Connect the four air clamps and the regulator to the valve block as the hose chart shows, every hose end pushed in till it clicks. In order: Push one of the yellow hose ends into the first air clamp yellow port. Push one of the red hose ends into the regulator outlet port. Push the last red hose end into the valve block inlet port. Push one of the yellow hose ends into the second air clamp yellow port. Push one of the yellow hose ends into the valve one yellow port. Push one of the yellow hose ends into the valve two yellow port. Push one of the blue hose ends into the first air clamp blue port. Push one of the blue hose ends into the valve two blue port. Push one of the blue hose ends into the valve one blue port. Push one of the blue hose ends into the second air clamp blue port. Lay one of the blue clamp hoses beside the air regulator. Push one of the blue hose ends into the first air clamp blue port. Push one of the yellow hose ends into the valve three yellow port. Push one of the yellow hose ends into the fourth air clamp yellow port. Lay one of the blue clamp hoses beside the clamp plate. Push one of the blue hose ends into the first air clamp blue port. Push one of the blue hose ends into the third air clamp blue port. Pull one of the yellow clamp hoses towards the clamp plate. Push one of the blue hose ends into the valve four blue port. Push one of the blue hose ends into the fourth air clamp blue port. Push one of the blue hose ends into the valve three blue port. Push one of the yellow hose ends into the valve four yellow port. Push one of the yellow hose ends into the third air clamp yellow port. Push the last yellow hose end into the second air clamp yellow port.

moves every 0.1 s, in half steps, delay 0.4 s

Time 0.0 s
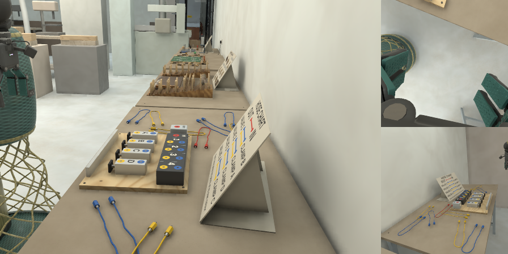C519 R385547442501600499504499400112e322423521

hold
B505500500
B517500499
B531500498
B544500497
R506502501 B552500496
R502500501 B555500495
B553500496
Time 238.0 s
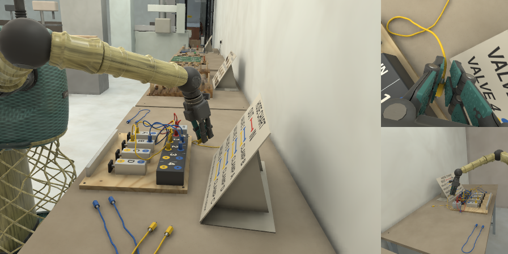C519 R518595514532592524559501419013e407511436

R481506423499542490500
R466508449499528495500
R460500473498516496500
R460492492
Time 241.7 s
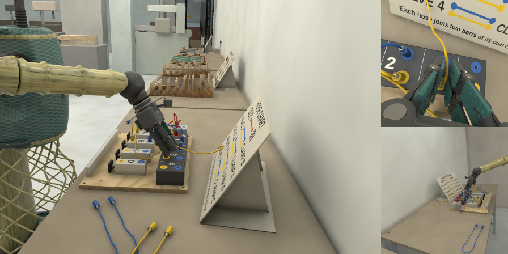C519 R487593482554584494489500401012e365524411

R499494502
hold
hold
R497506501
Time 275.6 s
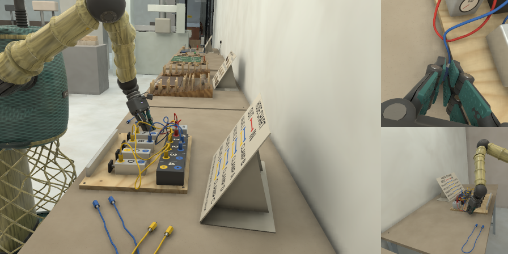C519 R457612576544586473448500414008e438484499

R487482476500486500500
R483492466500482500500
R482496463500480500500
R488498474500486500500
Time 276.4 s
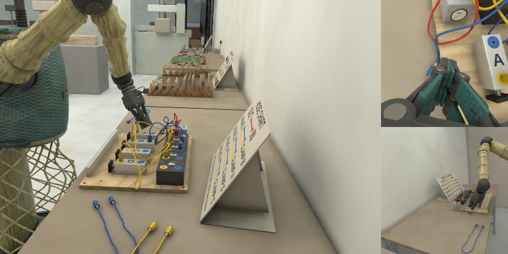C519 R454604570547586480460500408000e430479488

R513498517498516499500
R519498526498524496500
R520498529498528496500
R519496526499526497500
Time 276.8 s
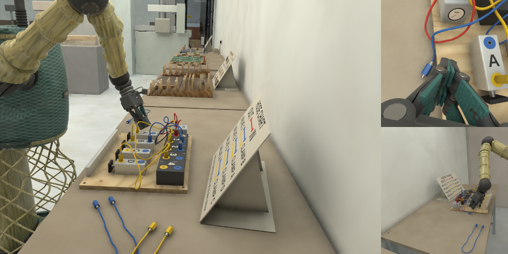C519 R454604568548586481462500407000e429479486

R515496521498520499500
R508498510498510499500e509504520
R502500504e503506502
hold
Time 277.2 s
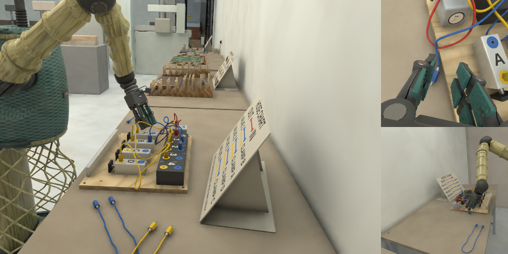C519 R457604573545585472448500415036e433478496

hold
R499508502500502500490
R501516503502502501500
R502524501
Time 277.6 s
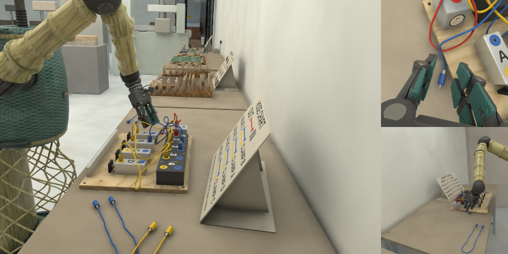C519 R459603575543584467440500420036e435479501

R500526500
R500524500
R499520502
R499516502
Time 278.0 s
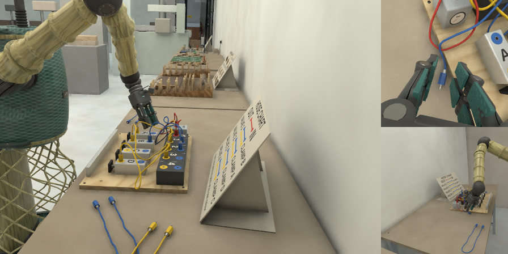C519 R459605576543584467439500420026e436480501

R500510500e508512498
R500504500
R500502500
hold
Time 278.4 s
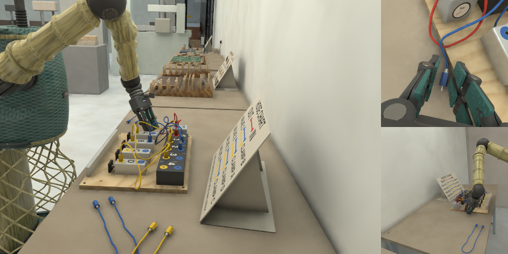C519 R460610575543585468439500420026e438483503

R499500502500500500482
hold
hold
R500498500
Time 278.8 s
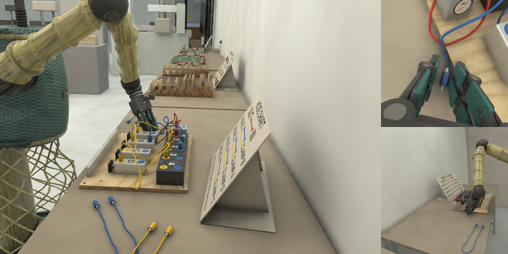C519 R460612575542585468439500420026e439485503

hold
hold
hold
R499492502
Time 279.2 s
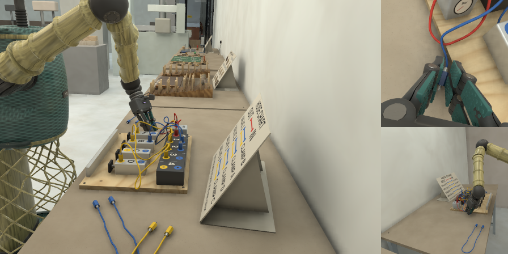C519 R460612575542585468439500420014e439485503

R501482503
R501472503
R497468501
R493474489501494503500
R490482475501486503500e477492449
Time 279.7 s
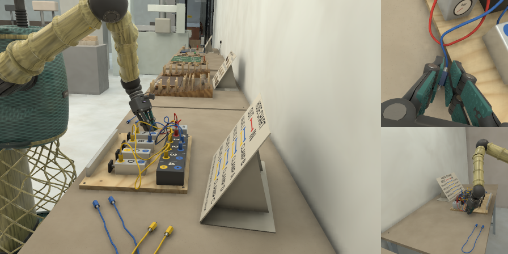C519 R460611576542585468439500420014e439484503

R487492464502482504500
R486498461502482504500
R485498463502482504500
R484498465502482504500
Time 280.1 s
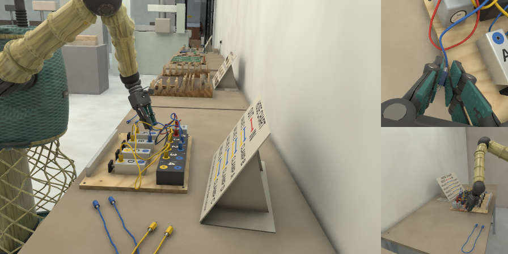C519 R458604573543585470443500418014e434480497

R487508468502484504500
R491514476501490503500
R497516489499494502500
R498514499499498502512e509514496
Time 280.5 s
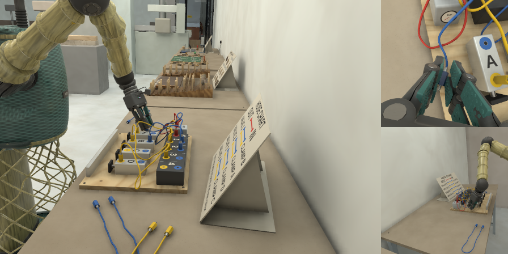C519 R456604566544587477454500411014e429479487

R499510502
hold
hold
R499496502
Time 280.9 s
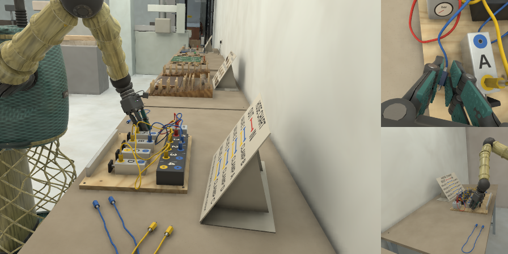C519 R454607562544588481460500408016e427482479

R499484502501500503500
R503472499504500509500
R513462494510500525500
R521458489516500538514e455512421
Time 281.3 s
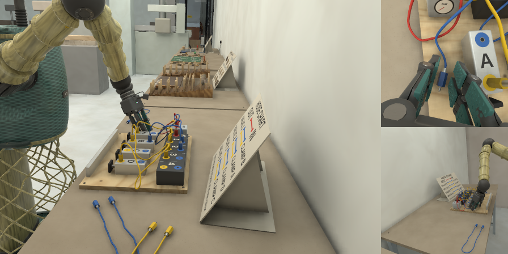C519 R454608562544588481460500408026e428483479

R523466489520500545500e465532420
R524476491519500542500e479540438
R516488496512500526500
hold
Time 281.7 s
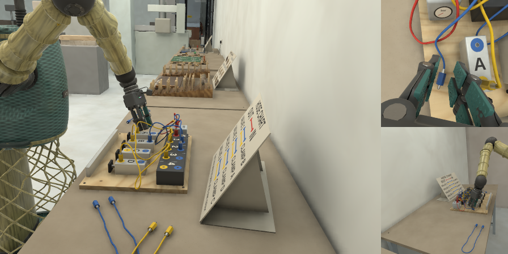C519 R456601561532594485460499408026e423480473

hold
hold
hold
hold
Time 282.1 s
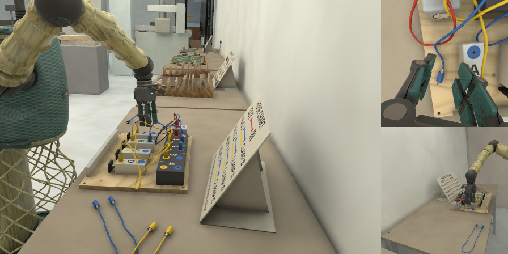C519 R460597560509600496460500408040e418487460

hold
R499512502501500503490
R501526503
R502542504502502504500
R502548504502502504500e523528505
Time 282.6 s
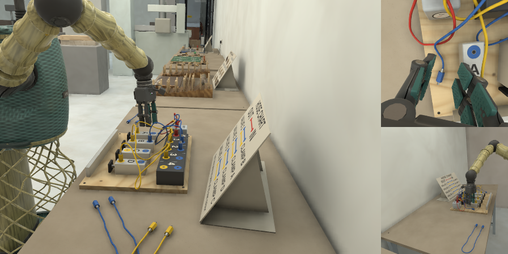C519 R460597560509599496460500408040e418487460

R501542503
R499530502501500503500
R497518501
R498512499500500500478
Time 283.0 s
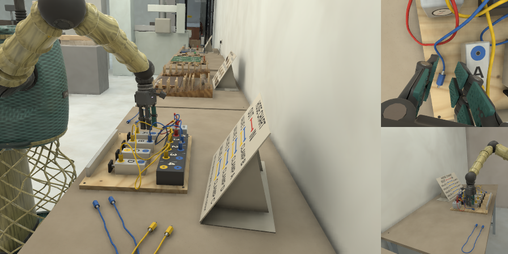C519 R460602560507600497460500408030e420489461

hold
R498502499
R498500499
hold
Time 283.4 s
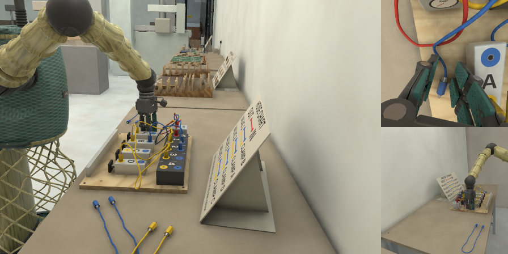C519 R460609560505600497459500409030e423493462

R499500497500500500495
hold
hold
R499498502
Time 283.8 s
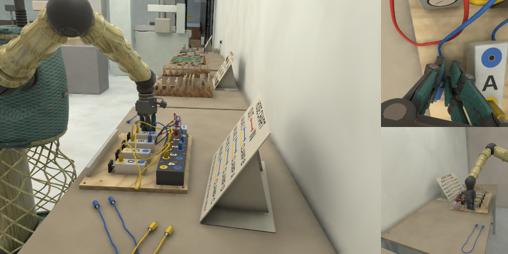C519 R460610560505600497459500409012e424493462

hold
hold
R500500500500500500510
R500500500500500500508
hold
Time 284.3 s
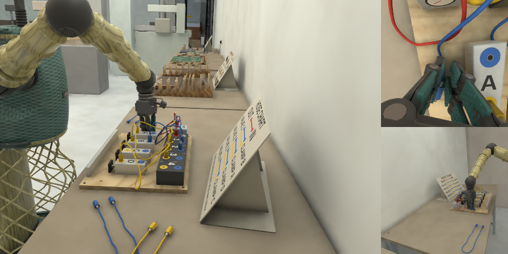C519 R460610560505600497459500409012e423493462

hold
R499500502
R492500505
R489500507500500500487
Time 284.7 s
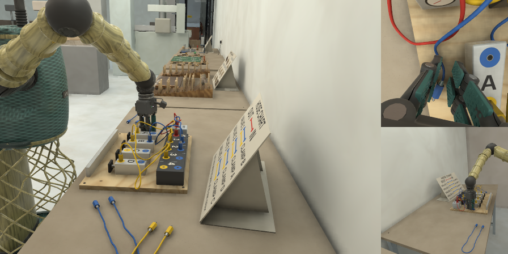C519 R460610559505600497459500409020e423493462

hold
R497498501
hold
hold
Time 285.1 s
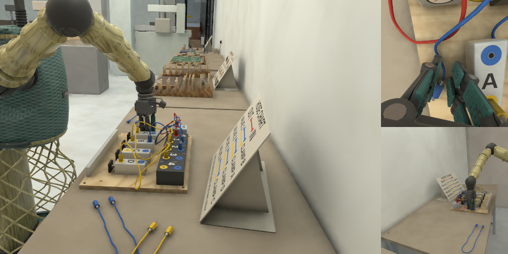C519 R458610560505600497459500409013e423493463

hold
R501500503500500500510
R499500502500500500509
R500500500
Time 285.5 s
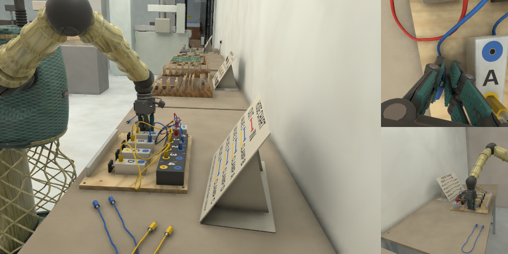C519 R458610560505600497459500409012e423493462

hold
R500500500499500497500
R498498503495500490500e502492508
R495494504491500480500
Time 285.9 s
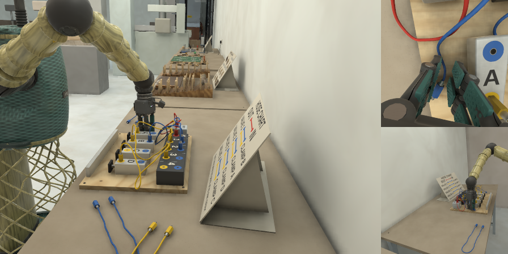C519 R458610560505600497459500409021e423493463

R495492504490500475500
R493492503490500478500
R488498504494500487500
R487500506
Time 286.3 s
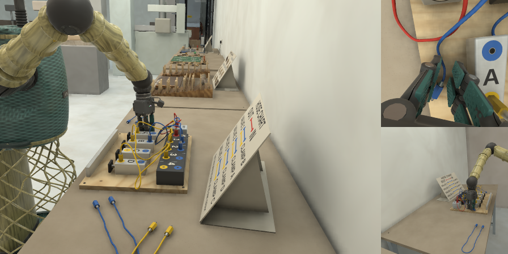C519 R458610560513599494459500409021e424491465

R491500504
hold
R499500502
R499500502500500500486
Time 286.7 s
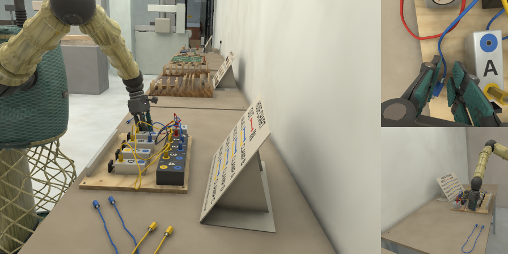C519 R456609561523597490459500409021e424486469

hold
hold
hold
hold
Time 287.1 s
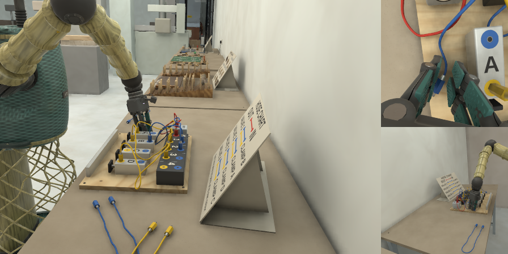C519 R455609562523597490459500409021e424486470

hold
R502486501498498499500
R503474502498492499500
R507470507499472497500e484492481
R513474510499450495500e482500472
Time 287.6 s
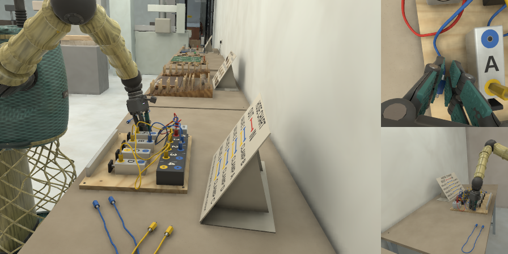C519 R455609562523597490459500409012e424486470

R517478510500436493500e478504468
R518482513500432493500e476508462
R516484512500432493500e477514460
R514488511502432492500
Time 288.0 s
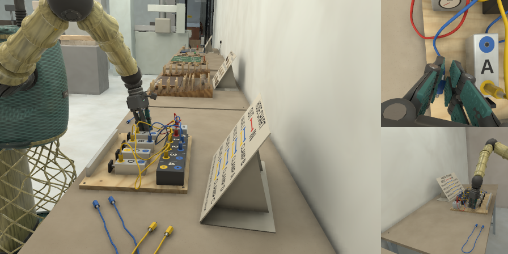C519 R456605562525596491468500405012e422484468

R515488509504430490500
R514490508506430490500e473528448
R511492505509432489500e469538439
R511494497512434488500e465548434
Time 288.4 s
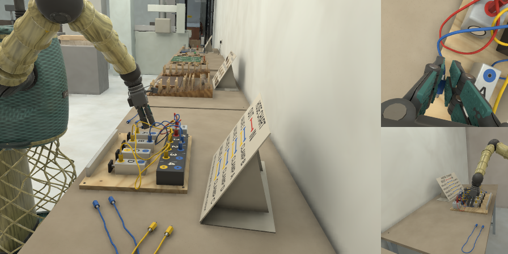C519 R459601565531595505517499401012e417485461

R510500492516440486500
R509504489520446486500
R505506480522452487500
R499508464521458489500e445586422
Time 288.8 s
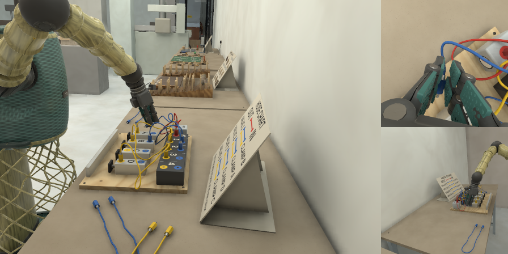C519 R463599567531592525564500423012e411491450

R493502458513472494500e446572434
R489494460
R489486472497496501500
R489482472491498504500
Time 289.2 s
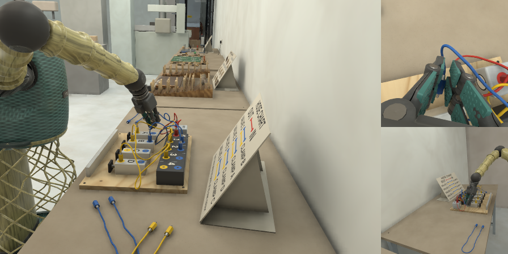C519 R464599564524584548589500455012e403503436

R490480470490500505500
R493486477
R497482489493502500500
R499472495493502500500
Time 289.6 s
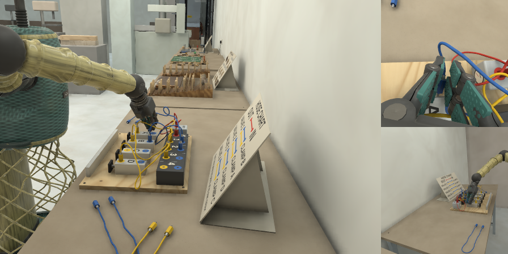C519 R463598557520580557594500467013e392514425

R504468500491516504500
R511476509487538506500e520436536
R516484517484552507500e534418556
R516490517485560509500e541414567
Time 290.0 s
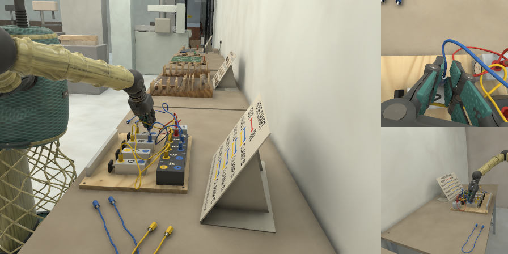C519 R462595553519582554594500466012e390513424

R516494512487564511500e543422571
R515498507490566508500e538434568
R513498501494568506500e532444562
R510496495498570503500e526454553
